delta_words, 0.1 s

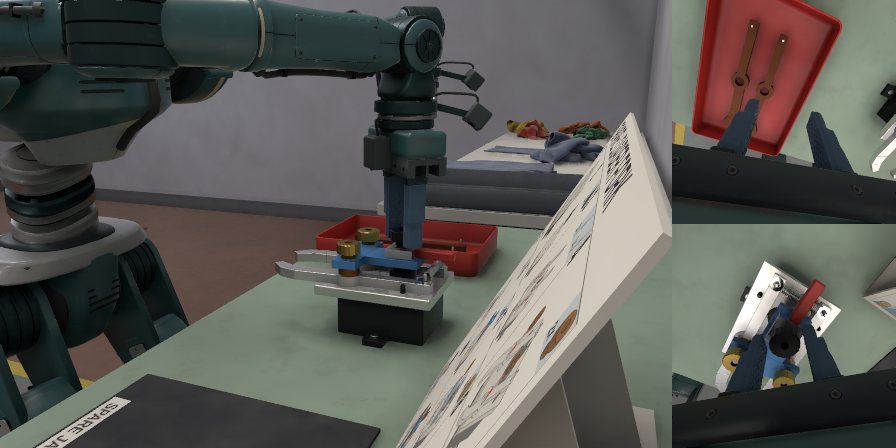R 76 179 687, -1 100 1, 33 1 -94, 39. L 124 142 944, 0 100 0, -28 0 -96, 51. Base. Camera 294, 0 24 97, 100 2 0

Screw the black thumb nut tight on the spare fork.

R right 0 close 17 B500500500
